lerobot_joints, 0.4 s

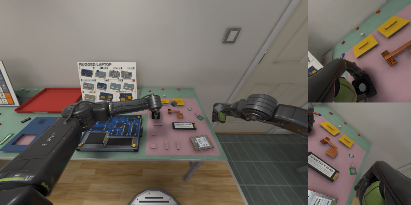R joints 91 79 -91 129 -120 68 -123, 431 -304 908, 0 0 -100, 100 -1 0, 0, tips 21 44 80, 17 47 124, 6 44 74, -10 40 67, -23 38 60. L joints 77 12 -92 82 42 -75 81, 567 -12 802, 0 0 -100, -100 -5 0, 40, tips 15 -21 125, 24 -75 125, 6 -76 125, -10 -40 60, -21 -39 55. Torso joints 348. Base. Head 0 42. Camera 106 -2 1323, 74 0 -67, 0 -100 0
{"right_j1.pos": 90.8, "right_j2.pos": 78.8, "right_j3.pos": -91.0, "right_j4.pos": 128.7, "right_j5.pos": -120.3, "right_j6.pos": 67.6, "right_j7.pos": -123.2, "right_grip.pos": 0, "right_thumb_x.pos": 21.2, "right_thumb_y.pos": 44.1, "right_thumb_z.pos": 80.4, "right_index_x.pos": 17.4, "right_index_y.pos": 46.6, "right_index_z.pos": 124.1, "right_middle_x.pos": 6.2, "right_middle_y.pos": 43.8, "right_middle_z.pos": 74.3, "right_ring_x.pos": -10.2, "right_ring_y.pos": 40.4, "right_ring_z.pos": 66.5, "right_little_x.pos": -22.6, "right_little_y.pos": 38.3, "right_little_z.pos": 59.6, "left_j1.pos": 77.1, "left_j2.pos": 12.2, "left_j3.pos": -92.0, "left_j4.pos": 82.1, "left_j5.pos": 41.5, "left_j6.pos": -75.1, "left_j7.pos": 80.6, "left_grip.pos": 42, "left_thumb_x.pos": 14.6, "left_thumb_y.pos": -20.5, "left_thumb_z.pos": 124.6, "left_index_x.pos": 24.3, "left_index_y.pos": -74.9, "left_index_z.pos": 125.1, "left_middle_x.pos": 6.0, "left_middle_y.pos": -76.2, "left_middle_z.pos": 124.7, "left_ring_x.pos": -9.5, "left_ring_y.pos": -40.0, "left_ring_z.pos": 60.3, "left_little_x.pos": -20.6, "left_little_y.pos": -38.9, "left_little_z.pos": 54.8, "t1.pos": 347.8, "forward.pos": 0.0, "left.pos": 0.0, "turn_left.pos": 0.0, "pan.pos": 0.0, "tilt.pos": 42.1}

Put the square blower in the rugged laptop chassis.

{"right_j1.pos": 90.9, "right_j2.pos": 78.8, "right_j3.pos": -91.0, "right_j4.pos": 128.7, "right_j5.pos": -120.3, "right_j6.pos": 67.7, "right_j7.pos": -123.2, "right_grip.pos": 0, "right_thumb_x.pos": 21.6, "right_thumb_y.pos": 44.0, "right_thumb_z.pos": 80.2, "right_index_x.pos": 17.0, "right_index_y.pos": 47.3, "right_index_z.pos": 124.3, "right_middle_x.pos": 6.1, "right_middle_y.pos": 43.8, "right_middle_z.pos": 74.2, "right_ring_x.pos": -10.2, "right_ring_y.pos": 40.4, "right_ring_z.pos": 66.4, "right_little_x.pos": -22.5, "right_little_y.pos": 38.3, "right_little_z.pos": 59.6, "left_j1.pos": 78.6, "left_j2.pos": 14.2, "left_j3.pos": -91.1, "left_j4.pos": 84.4, "left_j5.pos": 43.6, "left_j6.pos": -73.6, "left_j7.pos": 75.8, "left_grip.pos": 26, "left_thumb_x.pos": 20.0, "left_thumb_y.pos": -63.9, "left_thumb_z.pos": 106.4, "left_index_x.pos": 22.0, "left_index_y.pos": -53.5, "left_index_z.pos": 120.0, "left_middle_x.pos": 5.3, "left_middle_y.pos": -56.4, "left_middle_z.pos": 118.7, "left_ring_x.pos": -9.6, "left_ring_y.pos": -40.1, "left_ring_z.pos": 58.0, "left_little_x.pos": -20.8, "left_little_y.pos": -39.9, "left_little_z.pos": 52.1, "t1.pos": 347.8, "forward.pos": 0.0, "left.pos": -0.1, "turn_left.pos": 0.0, "pan.pos": 0.0, "tilt.pos": 42.1}
